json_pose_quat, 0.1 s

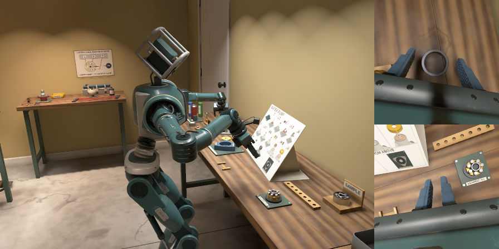R 433 -300 164, 55 5 -83, 8 -100 0, 17. L 476 732 57, 11 61 -78, 98 -19 -1, 80. Base. Camera 66 -1482 676, 6 95 -29, 100 -8 -3
{"right": {"position": [0.433, -0.300, 0.164], "rotation": [0.013, -0.956, -0.035, -0.290], "gripper": 0.017}, "left": {"position": [0.476, 0.732, 0.057], "rotation": [0.213, -0.729, -0.601, -0.250], "gripper": 0.080}, "base": [0.000, 0.000, 0.000]}

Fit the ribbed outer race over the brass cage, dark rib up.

{"left": {"position": [0.477, 0.731, 0.042], "gripper": 0.074}}
